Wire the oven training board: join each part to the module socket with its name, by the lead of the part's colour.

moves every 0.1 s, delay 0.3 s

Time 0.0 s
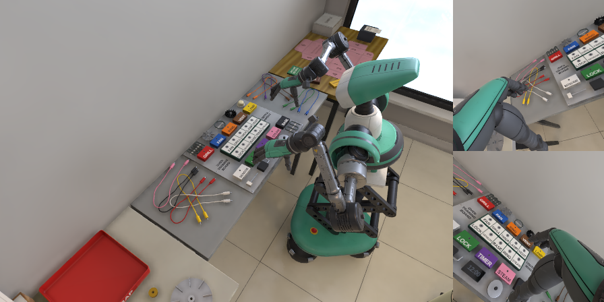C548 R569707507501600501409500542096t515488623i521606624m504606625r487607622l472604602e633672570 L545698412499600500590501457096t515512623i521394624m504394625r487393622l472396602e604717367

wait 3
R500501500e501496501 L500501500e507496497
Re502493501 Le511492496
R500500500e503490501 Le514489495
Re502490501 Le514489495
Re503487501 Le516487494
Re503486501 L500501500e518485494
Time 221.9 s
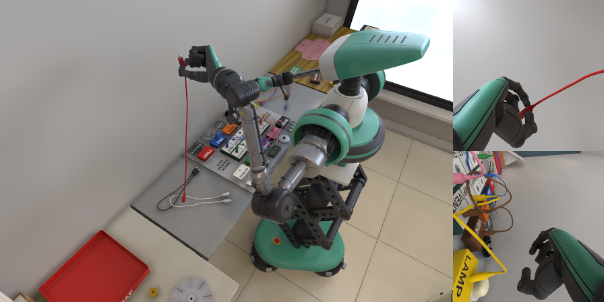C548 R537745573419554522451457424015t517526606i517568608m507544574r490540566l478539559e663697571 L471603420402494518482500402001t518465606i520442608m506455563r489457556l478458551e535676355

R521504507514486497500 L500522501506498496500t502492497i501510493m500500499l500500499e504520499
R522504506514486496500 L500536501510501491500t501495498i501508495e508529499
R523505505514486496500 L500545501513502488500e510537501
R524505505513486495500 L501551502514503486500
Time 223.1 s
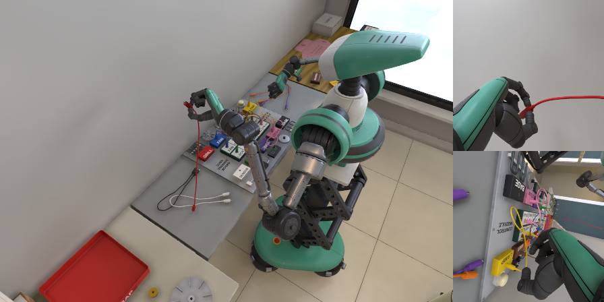C548 R564751578420560502504509401015t517526606i517568608m507544574r490540566l478539559e669685572 L472645423404523518493540409002t518466606i519443607m506455563r489457556l478458551e546710359

R524504503507483490500 L500518519510504483500t500493497
R522504502506483490500 L501520523510504483500
R520504502505483490500 L500524525510504482500
R518504501504483490500 L501530529509504482500
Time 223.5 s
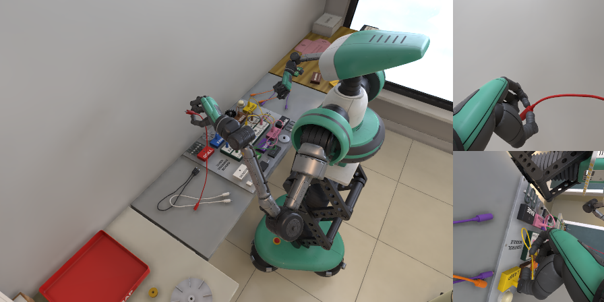C548 R574753579429570493528519406015t517526606i517568608m507544574r490540566l478539559e669684572 L473655429413541528499555417002t519466607i519443608m506455563r489457556l478458551e549713360

R517503501503483490500 L501534531508504482500
R515503500503482490500 L501538533508504482500
R513503500502482490500 L501540533508504481500
R510502500501482491500 L500541533507503481500t501491496i501509494
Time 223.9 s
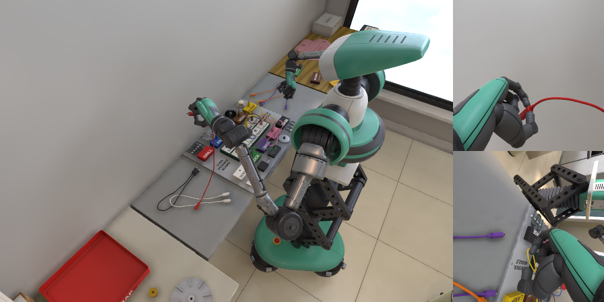C548 R583755579442580482552519417015t517526606i517568608m507544574r490540566l478539559e666685573 L474666440428557539509564424002t519466607i520442608m506455563r489457556l478458551e549714360

R509504500500482491500 L500541533506503481500t501490495i501511493
R507509500500482491500 L500541532505502481500t501488494i502512492
R505516500499482491500 L500542531505502480500t501486493i503513491
R503524500499484492500 L500542530505501480500t500485492i503514490
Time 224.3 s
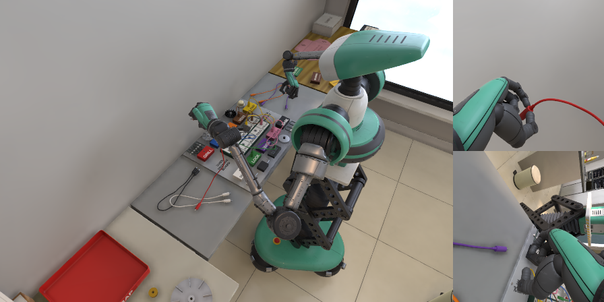C548 R589756579459586471573513433015t517526606i517568608m507544574r490540566l478539559e661687574 L475683454447570548523567429002t519466607i519443607m506455563r489457556l478458551e549715361

R502529500499486494500 L499542529504500480500t501484492i504515490
R501527500499491496500 L499541527504500480500
R500520499 L499541526503499480500
R500511499 L500541526503498480500
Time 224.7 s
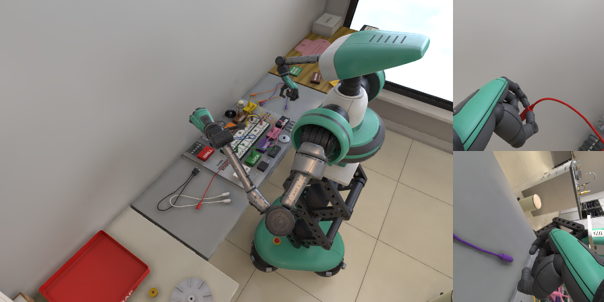C548 R592765579478590461589502454015t517526606i517568608m507544574r490540566l478539559e649693575 L476703469472579555542561433002t519465607i518443607m506455563r489457556l478458551e544715364

L500541526503498480500
L500540525502497480500
R500499500 L499539523502497480500
L498535520502496481500
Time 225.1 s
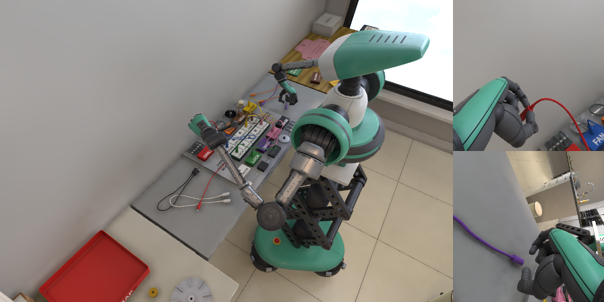C548 R592771579481590460590500457015t517526606i517568608m507544574r490540566l478539559e646696574 L476720480494582557559549436002t519465607i518443607m506455563r489457556l478458551e540719371

L498532517502495481500
L499527514501494481500
L499525511502494481500
L499527508502493481500t500486493i503514491
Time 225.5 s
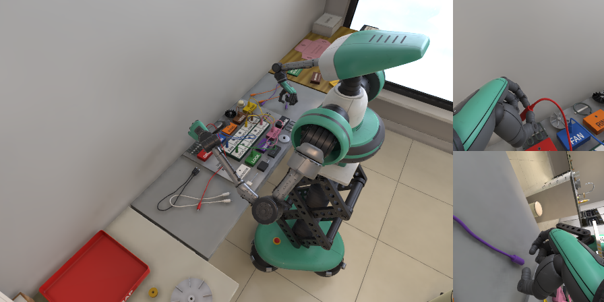C548 R592771579481590460590500457015t517526606i517568608m507544574r490540566l478539559e646696574 L477734489514579559573532440002t519465607i518443607m506455563r489457556l478458551e539725381

L499532506502493481500t499491495i502511493m500500499
L499535503501493482500t499494497i502508495
L499536501502493485500
L500531500501495490500
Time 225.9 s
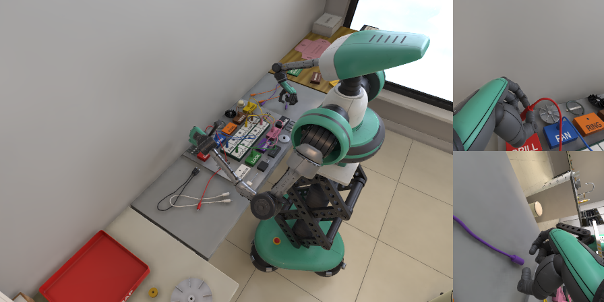C548 R592771579481590460590500457015t517526606i517568608m507544574r490540566l478539559e646696574 L477745493530572563584511447002t519465607i518443607m506455563r489457556l478458551e539729387

L500523499t499493497
L500511499500499499500t499492497m500500501
L500504499t500493497
hold
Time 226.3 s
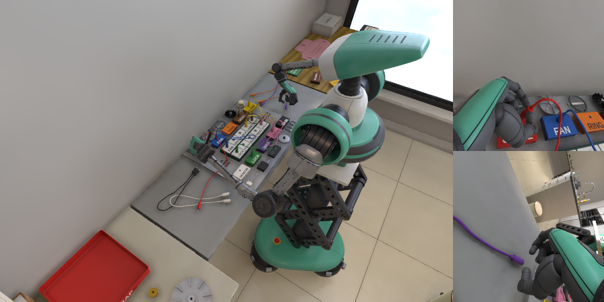C548 R592771579481590460590500457015t517526606i517568608m507544574r490540566l478539559e646696574 L477757494536566566588498453002t519466607i519443608m506455562r489457556l478458551e541731390

hold
L500502500
L500505499
L501507499
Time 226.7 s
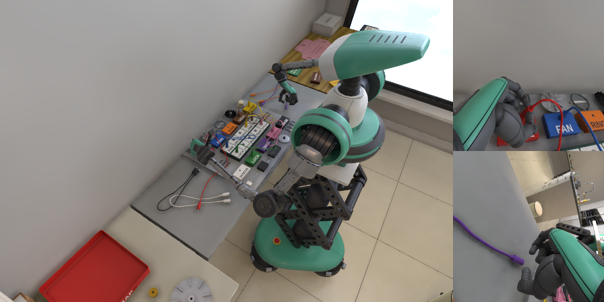C548 R592771579481590460590500457015t517526606i517568608m507544574r490540566l478539559e646696574 L477759494536566566588498453002t518466607i519442608m506455563r489457556l478458551e542732390

L501507499
hold
L500501500
hold
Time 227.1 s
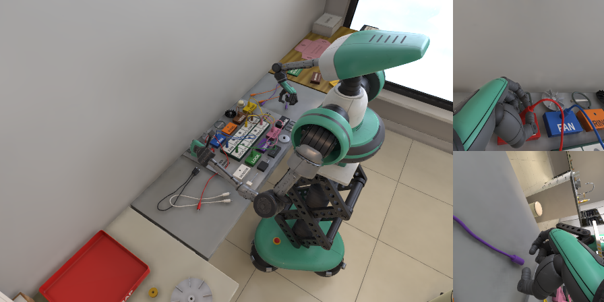C548 R592771579481590460590500457015t517526606i517568608m507544574r490540566l478539559e646696574 L477761493536566566588498453002t518466607i519442608m506455563r489457556l478458551e542732390

hold
R500505501500498500500 L500501501t500494497i500507495
R501510502 L500502501t500494498i500507496
R501514501500498500500 L499504502t500495498i501506496
R501515501 L499505502
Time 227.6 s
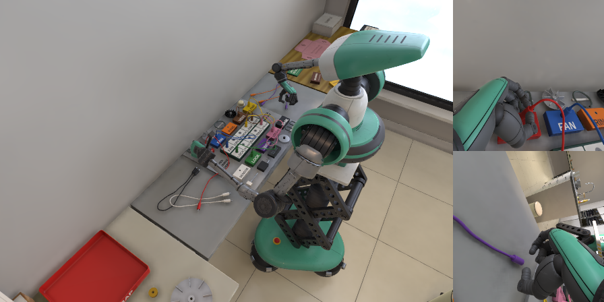C548 R592771579481590460590500457015t517526606i517568608m507544574r490540566l478539559e646696574 L477762493536566566588498453002t518466607i519442608m506455563r489457556l478458551e543732390

R500513500 L499505502
R500510500 L499504501
L499503499i501506497
L499503497
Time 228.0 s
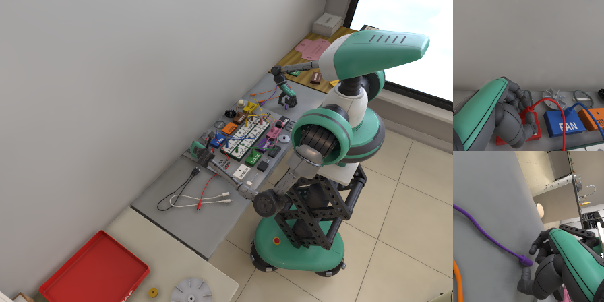C548 R592777579482590460591500459015t517526606i517568608m507544574r490540566l478539559e644698573 L477763494536566566589498453002t518466607i518442607m506455563r489457556l478458551e543733391

L499502494
L498502493t500493497i502508496
L497502491499500500500t500492496i502509495
L497503491t500491496i502510494
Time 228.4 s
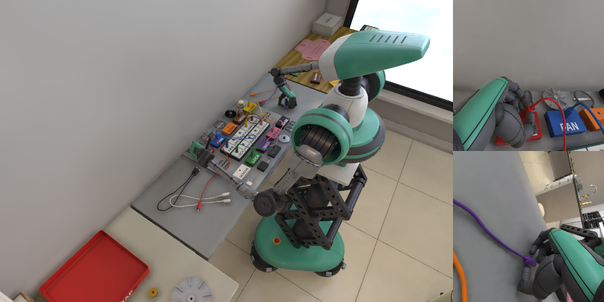C548 R592778579482590460591500459015t517526606i517568607m507544574r490540566l478539559e643699573 L476764494536566566588499453003t519466607i518442607m506455563r489457556l478458551e543733392

Ri500500501 Lt499490495
Lt499489495i501511493
hold
L500502499
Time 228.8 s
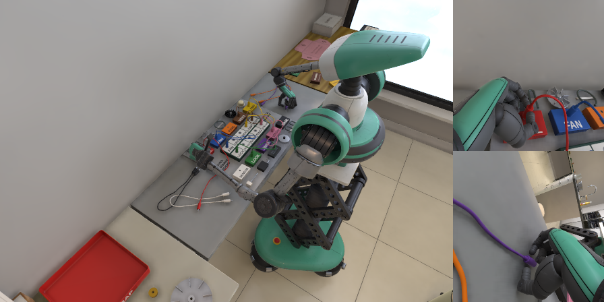C548 R592778579482590460591500459015t517526606i517568607m507544574r490540566l478539559e643699573 L475764491536566566588499453003t520466607i520442608m506455563r489457556l478458551e543732390

hold
hold
hold
hold
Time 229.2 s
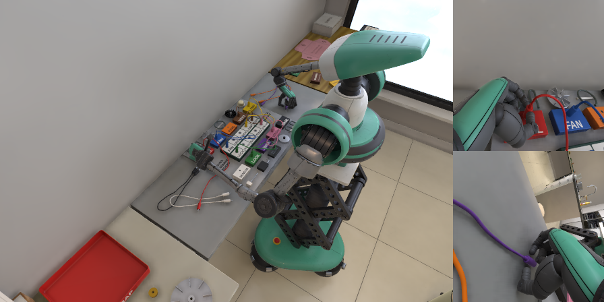C548 R592778579482590460591500459015t517526606i517568608m507544574r490540566l478539559e643699573 L475764491536566566588499453003t519466607i518442608m506455563r489457556l478458551e543732390

Rt500502500i500498500 L501502498494500502500
R499500500t501505500i501495500 L501502498490500505500
L501503499491500504500
Rt500503500i500495500 L501505500
Rt500502500i500497500 L501506499
L501506499
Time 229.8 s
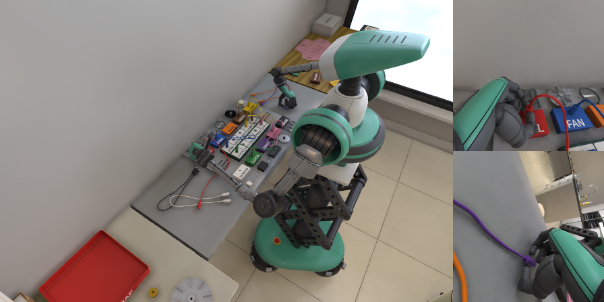C548 R592778579482590460591500459012t517528606i517566607m507544574r490540566l478539559e643699573 L475764491533571562589499454003t519466607i518442608m506455563r489457556l478458551e542731390

Rt500502500i501496500 L501505499
Rt500503500i501496500
Rt500503500i500496500
Rt500501499i500499499
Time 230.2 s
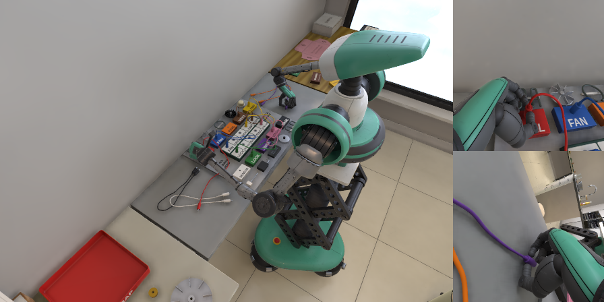C548 R592778579482590460591500459006t518532606i518561607m507544574r490540566l478539559e643699573 L475765491532574560589499454003t519466607i518442607m506455563r489457556l478458551e541731390

Rt501505497i501495497m500500498r500501498l500500498
Rt501509495i502491495m500500497r500500497
Rt500505497i501494497m500500497r500500497l501501497
Rt499501499i500497498m500500497r500500497
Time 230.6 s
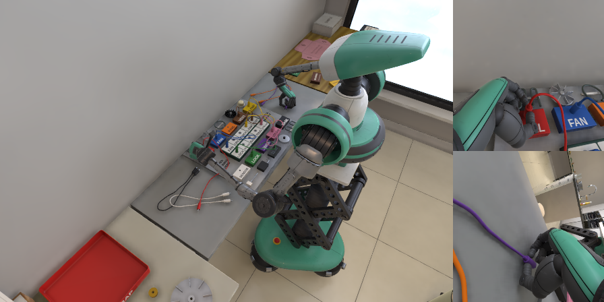C548 R592778579482590460591500459003t518533607i518559608m507544574r490540566l478539559e643699573 L475765491532574560589499454003t519466606i518442607m506455563r489457556l478458551e541731390

R500498500m500500497r500500497l501501498
R500495500t500501500m500500497r500500497l500500498 Lt498490495
R499493500t500503499i501495498m500500497r500500497l500500498
hold
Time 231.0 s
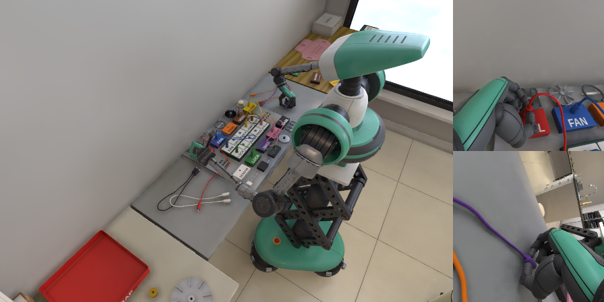C548 R592778579482590460591500459002t518534605i518559607m507544570r490540562l479540556e643699573 L475765491532574560589499454003t519466606i518442607m506455563r489457556l478458551e541731390

Rt500503499m500500497r500501497l500501498
R500500500
Ri501495498m500500497l500501498
Rm500501498r499501499 Lt499492496i502509495
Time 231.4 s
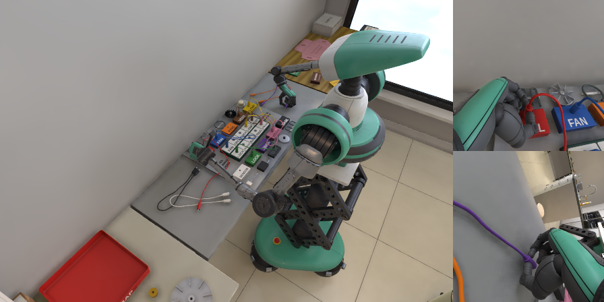C548 R592776579482590460591500459002t518534605i518559607m507544567r491540559l479541553e643698573 L475765491532574560589499454003t519466606i518442607m506455563r489457556l478458551e541731390

L501504499t499497499i500503499
L501503499498501500500t500501500i500499500
Ri501495497r500502499 L502502499494501503500t500502500
L502502500489501506500t500503501i500498500
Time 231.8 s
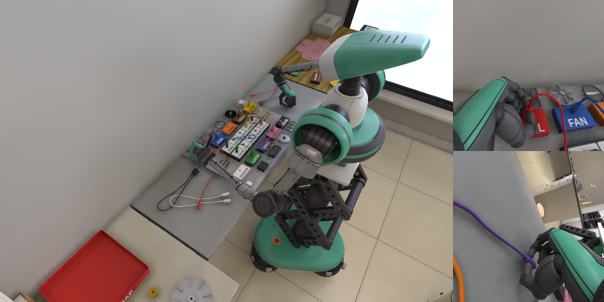C548 R592777579482590460591500459002t518534605i519558608m507545563r490541557l478542551e643698573 L475765491532574559589498454003t519466606i519442607m506455563r489457556l478458551e541731390

L502500502486500508500t500503501i499498500
L501498502485500508500t500502500
L501493502484500508500t500500499i500498500m500501503r500501502l500501501
L500488501484500508500t499499499i500498500m500501506r500500504l500500503
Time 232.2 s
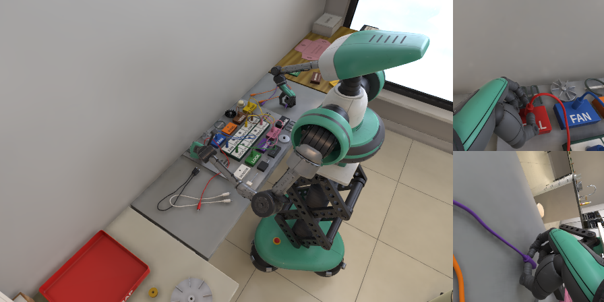C548 R592777579482590460591500459002t518534605i519558608m507545563r490543556l478542551e643698573 L476766491527583549588499453007t519469607i518440607m506455563r489457556l478458551e540730390

L500484501485500509500t499499500m500500506r500501504l500501503
L500483501486501508500m500500506r501503504l501502506
L501487501488501506500t499500500m500501505r501503504
L500494500492500504500m500500502r500501505l500500503
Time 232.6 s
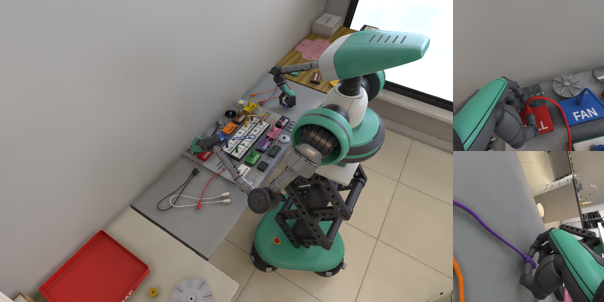C548 R592777579482590460591500459002t518534605i519558608m507545563r490543556l478542551e644698573 L476763490518593533589499454008t519469606i518437607m506456567r489457559l478458553e537729392

L500500500496500502500m500500502l500500502
L500500500
hold
hold
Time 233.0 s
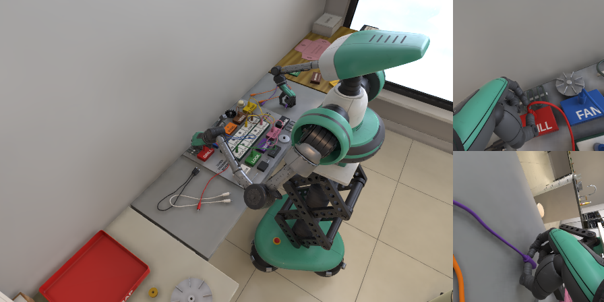C548 R592777579482590460591500459002t518534605i519558608m507545563r490543556l478542551e644698573 L475759490510598519589500454008t518469606i518437608m506456572r490460565l478460558e534728395

Lm500500501
L500500500499500501500t500497500i500502500
L501499500495500502500t500498500
L503498501492500504500t501495498i501504498m500500497r500500498l501500498
L503499502489500506500t500497500i500504500m499500500r500500501l501500500
L502502502489500506500m500500501r500500501
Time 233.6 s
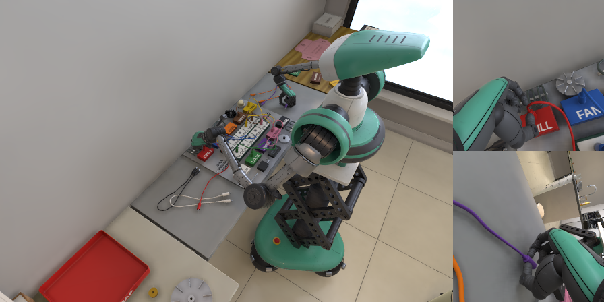C548 R592777579482590460591500459002t518534605i519558608m507545563r490543556l478542551e643698573 L475759490509598517589500454006t517468606i518438608m506456574r490460566l478461559e533727396

L500504501t500499501i500502501
L499505500497500501500t500499499i500503499m501500500r500500499
Rt500503500i501494496 L499505498t500501500i500501500m500500501r500500501
L498505497t500500499i500502499m499500500r500499500
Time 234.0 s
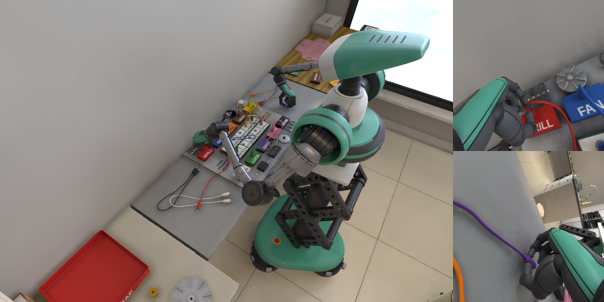C548 R592777579482590460591500459002t518534605i519558608m507545563r490543556l478542551e644698573 L476760490502600504589500454000t518464606i518442608m506457574r490460566l479461559e532727399

L498506497t500495498i501505498m500500497r500500498l500500498
L499508498t500493497i501506497r500500497
L500511499t501494498m500500497r500500497l501500497
L501513499m500500497r500500497
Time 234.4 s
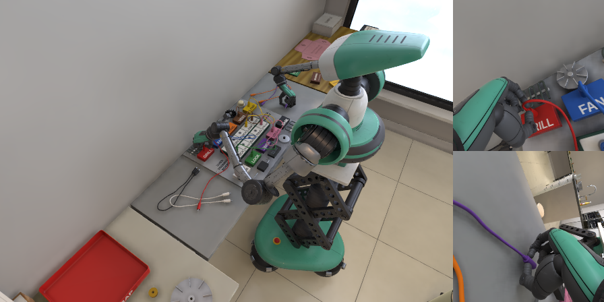C548 R592776579482590460591500459003t518533607i519558607m507545563r490543556l478542551e644698573 L475761489501600503589500454000t518464605i519444606m506457574r490459566l479461559e532727399

Lm500500497r500500497l501500498
L501512498t501494498i501507498m500500497r500500497l500500498
L500508499t501493498m500500497r500500497l500500498
Lm500500497l500500498
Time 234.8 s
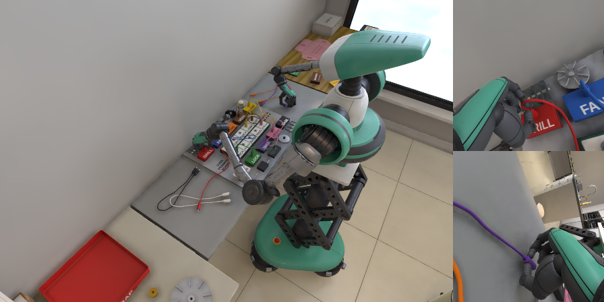C548 R592776579482590460591501459003t518533607i519558607m507545563r490543556l478542551e643698573 L475762490501600503589501454000t518463604i519444606m507456569r490460562l479460556e532728399

Lm500500497r500499497l500499498
R499498500t501506498 L501507499r500499498l500500498
R499490500t501507497i501493497 L501504499t500498500i500502500m500500501r500500501l500500501
R499482500500501500500 L501501499t500505502i499493501m500500506r499499505l500500503
